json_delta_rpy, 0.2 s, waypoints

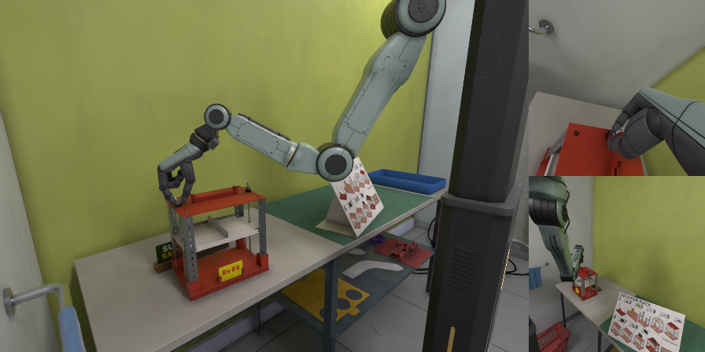R 518 450 285, 8 0 -100, 59 81 4, 2, tips 19 40 148, 21 71 150, 8 52 85, -14 49 74. Base. Camera -204 792 528, 70 -67 -24, -70 -72 -2

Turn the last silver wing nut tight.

{"arm": {"position": {"x": 0.3, "y": -0.3, "z": -0.2}, "rotation": {"roll": 3.3, "pitch": 5.3, "yaw": -16.9}, "grip": 0.00, "thumb": {"thumb_x": 2.0, "thumb_y": 5.8, "thumb_z": -1.7}, "index": {"index_x": 0.9, "index_y": -4.8, "index_z": -1.4}, "middle": {"middle_x": 0.0, "middle_y": 0.0, "middle_z": -4.0}, "ring": {"ring_x": 0.0, "ring_y": 1.0, "ring_z": -3.0}}}
